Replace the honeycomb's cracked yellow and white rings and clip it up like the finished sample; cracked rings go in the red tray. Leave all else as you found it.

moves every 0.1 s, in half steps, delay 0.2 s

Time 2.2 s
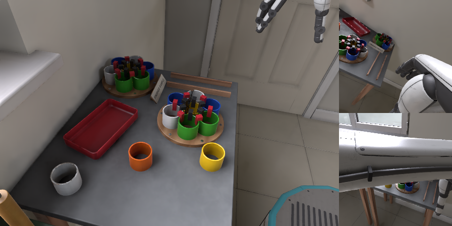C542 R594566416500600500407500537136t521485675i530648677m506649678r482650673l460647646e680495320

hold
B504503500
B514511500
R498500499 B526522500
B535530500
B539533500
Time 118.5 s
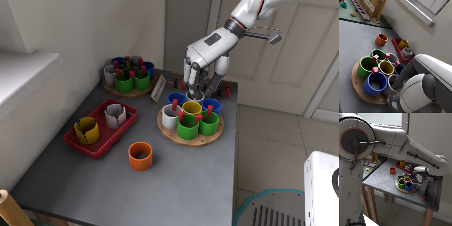C542 R532605390498600494406496467005t521547676i522586678m509562605r486557594l469556584e621498338

R499452502502528501500
R499474504502534501500
R496484507500538500500
R492484510502538501500
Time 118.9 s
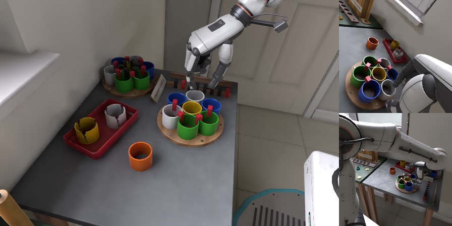C542 R532597391496600496401496485022t521536676i522597678m509562605r486557594l469556584e627496330

R492486512502536501500
R488490515502536501500
R488496517502538501500
R488498517504538501500
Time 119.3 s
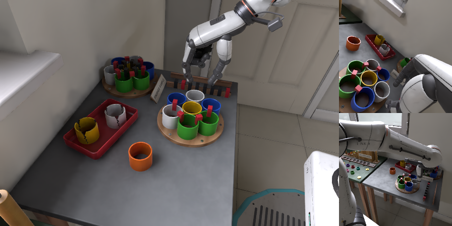C542 R530594394495600496401496513023t521535676i522597678m509562605r486557594l469556584e631495325

R488498517504536501500
R488500517503536499500
R488502517503536499500
R486500516502536501500
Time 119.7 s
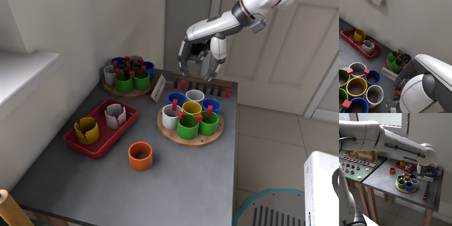C542 R527594398495600498409496540023t521535676i522597678m509562605r486557594l469556584e632495323

R488500515502534501500
R488500517504534499500
R488502517504534499500
R487504514503534499500
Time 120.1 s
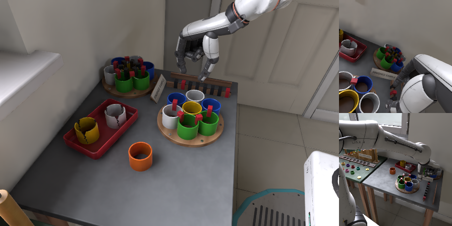C542 R524594402494600500422495563023t521535676i522597678m509562605r486557594l469556584e631495323

R488506515503534499500
R488508517503536499500
R488510517503538499500
R490510518503538497500
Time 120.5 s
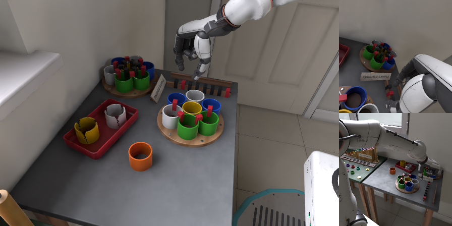C542 R521595405495600502442495581023t521535676i522597678m509562605r486557594l469556584e628495326

R490510518503538497500
R490512516503538499500
R489514513503536499500
R489516513501538498500
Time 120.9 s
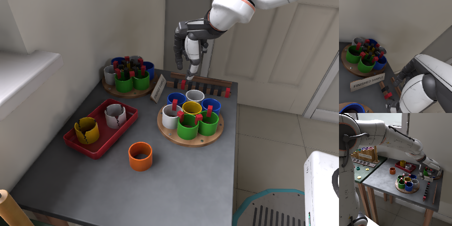C542 R519598409496600504470495595023t521535676i522598678m509562605r486557594l469556584e620496329

R491516514501538498500
R493516514501536496500
R491516514501536496500
R492518512501538498500
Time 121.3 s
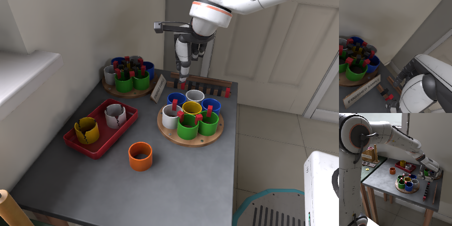C542 R516602412499600505498495600023t521535676i522598678m509562605r486557594l469556584e610499333

R492516510501538498500
R493512508501536498500
R496508507501528498500
hold
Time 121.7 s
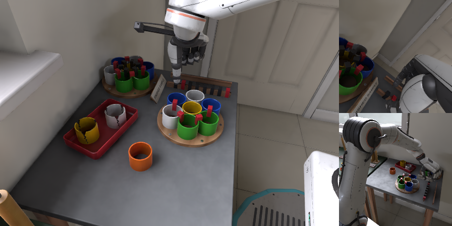C542 R514605414501600505525494597023t521535676i522598678m509562605r486557594l469556584e599504338

hold
R503498499
hold
R502508501t500505500i500495500
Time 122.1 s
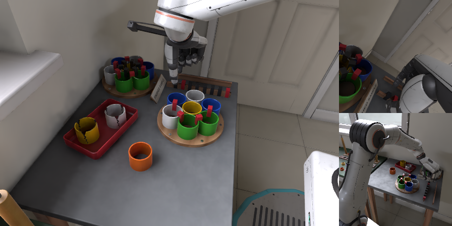C542 R514605415502600506528494596023t521535676i522598678m509562605r486557594l469556584e597505339

R504524501t500511500i500490500
R504532501t500511500i500489500
R504530501t500501500i500498500l501500500
R503524499t501508498i501491497m500500497r500500497l501500498
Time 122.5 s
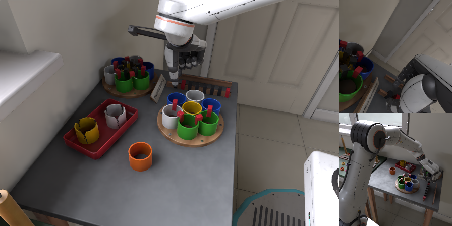C542 R515610415502600505528494596010t521544676i522589678m509562605r486557594l469556584e595506339

R503516499t500502500i500497500m500500501r500499500l501500500
R503506499t500502501m500500501r500500501
Rt500500501
Rt500507498i501493498m500500498r500501499l500500499
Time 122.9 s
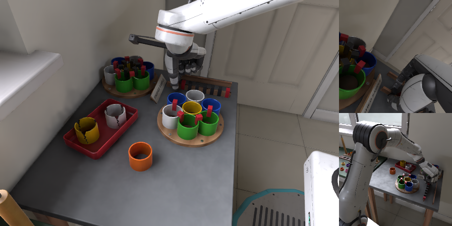C542 R515614415502600506528494596004t522547676i522585678m509561605r486557593l470556584e594506340

Rt500501500i500501500m499500500r499500500l500500501
Ri500499500m500500501r499500500
Rt501506499i501494499m500500499r500500499l500500499
Rt501516495i502485495m500499495r500500496l501500496
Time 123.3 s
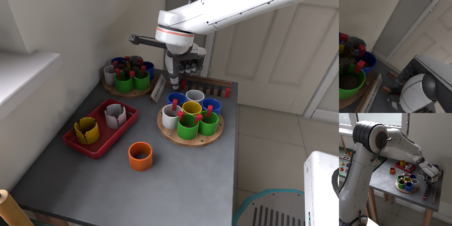C542 R515614415502600506528494596003t521548676i522584678m509562605r485557594l470556585e594506340

Rt502523492i504478492
Rm500500495r500500496l501501496
Rm500500495r500500496l501501496
R502492501r500501496
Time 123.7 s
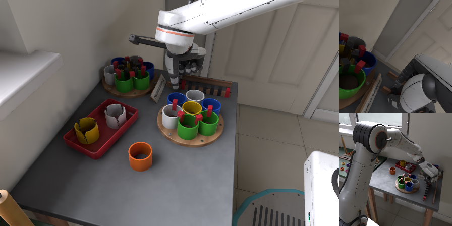C542 R515614415502600506528494596000t522551676i524581677m509561600r486557589l470556580e594506340

R502480501m500500496r500501496l501501497
R502462501502496501500m500500496r500501496l500501497
R502442501500486500500
R503440492500476500500m500500496r500501496l500501497
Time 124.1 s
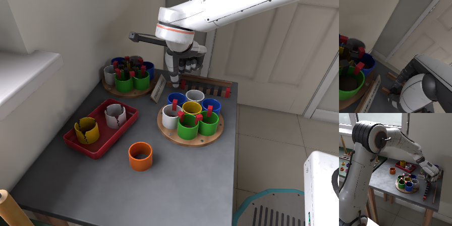C542 R515610415502600506527494596000t522551676i524581677m509562595r486558585l470558576e596505339

R505456480499470502500
R505470466500466500500m500501497r500501497l500501498
R507468456500464500500t503521493m500502498r499502498
R509470450499464502500
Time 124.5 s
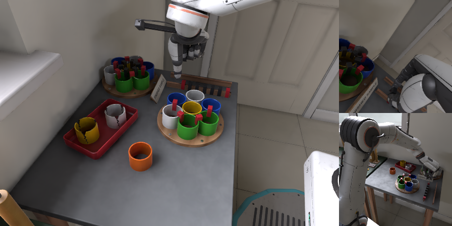C542 R515600411500600506506494600000t522551676i524581677m509562591r486558581l469559573e606500334

R508474446499464502500
R509480444498464499500
R509484442498464499500
R509490442497464501500
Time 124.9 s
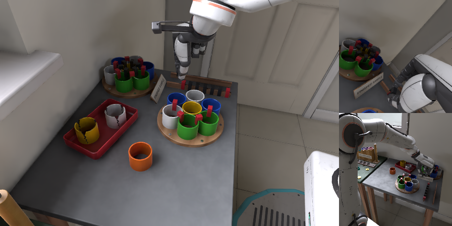C542 R517595400499600506478493597000t522551676i524581677m509564590r486560580l469559573e619496328

R507496441499464502500
R507500441500464500500
R509500442498464499500
R509504450497464501500
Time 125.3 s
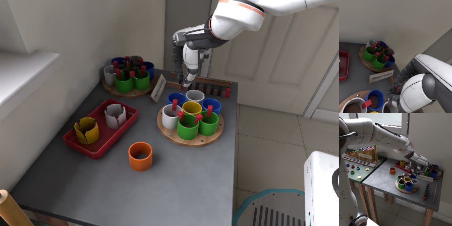C542 R518594387497600507453493588000t522551676i524581677m509564590r486560580l469559573e631495323

R505514460497464501500
R504516476496472501500
R501510490
R500502500497498501500
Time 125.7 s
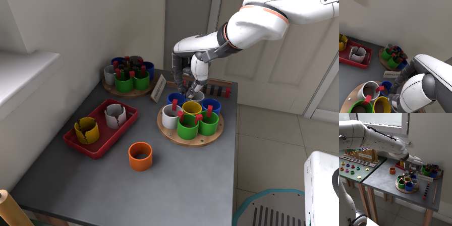C542 R519596378496600505432494573000t522551676i524581677m509564590r486560580l469559573e638495320

hold
R502498501500500500500
R502498501
hold
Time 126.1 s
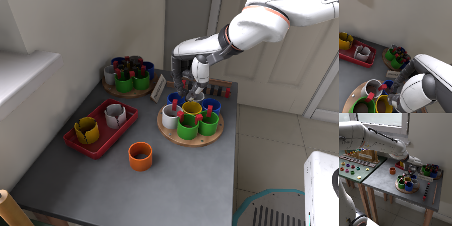C542 R519596378496600505431494572000t522551676i524581677m509564590r486560580l469559573e638495320

R501502503500502500500
R501506503500506500500
R501510503500510500500
R501510503500510500500
R502510501500508500500
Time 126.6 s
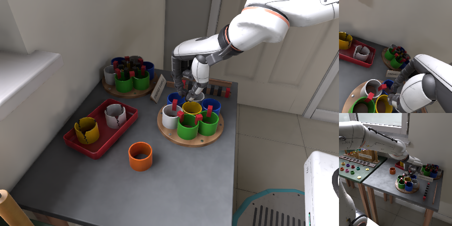C542 R519597378496600504433494574000t522551676i524581677m509564590r486560580l469559573e637495320

R502510501500506500500
R502512501500504500500
R502510501
R502510501
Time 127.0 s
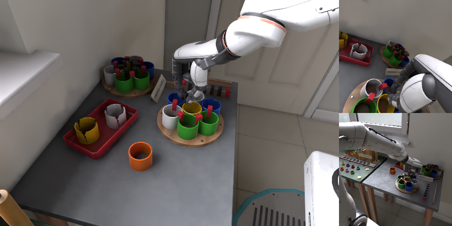C542 R519600378496600505438494578000t522551676i524581677m509564590r486560580l469559573e635495321

R502510501
R502512501
R503514499
R503516499
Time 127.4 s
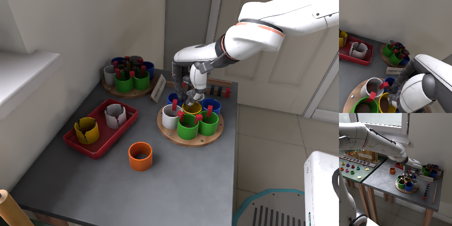C542 R519602378496600505438494578000t522551676i524581677m509564590r486560580l469559573e634495321

R502518501
R502520501
R502520501t504521493m500500499r500502499
R502518501
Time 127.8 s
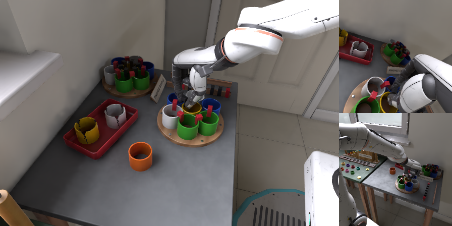C542 R519604378496600505438494578000t522551676i524581677m509564590r486560580l469559573e633495322

R502516501
R503516499
R502500501
hold
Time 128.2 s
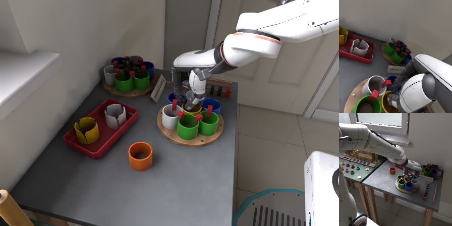C542 R519605378495600505438493578000t522551676i524581677m509564589r486561579l469559573e632495322

hold
hold
hold
hold
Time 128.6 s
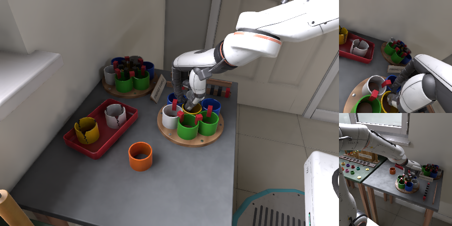C542 R519605378496600505438494578000t523551676i524581677m509564589r486561579l469559573e633495322

R500500500
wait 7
Rt503518494i502483493
Rt501508498i500493498
Rt500499500i500501500
Rt500499500
R502500501t500498500i500502500
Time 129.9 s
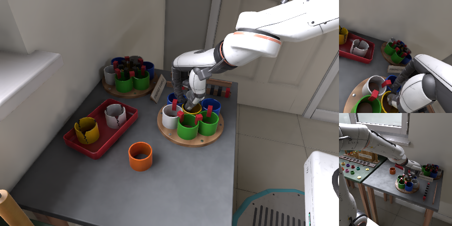C542 R519605378496600505438494578003t522548676i523583678m509564589r486561579l469559573e633495322

Rt500498500i500502500
hold
Rr501500500l499500500
Rt500499500i499502500m500500503r501499502l500498503
R500492500t500496500i499505500m500498510r500499506l500499505
R502482501t500498500i499503500m500499507r499498505l502496506
R503462499500508500500t500493500i499507500m500496507r499497509l501498507
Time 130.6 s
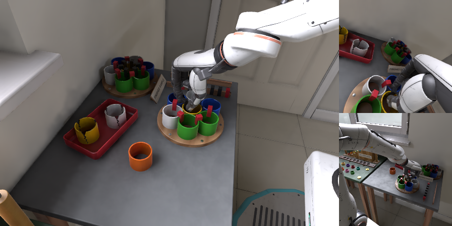C542 R519605378496600505438494578007t522546676i523587678m509563593r487560582l468557575e633495322

R502442501500518500500t500491500i499509500m500498506r499499505l500500504
R501450515500526500500r500501505l500501504
R502474532500534500500r500500503
R501494551501538498500m500501502r500498504l501500502
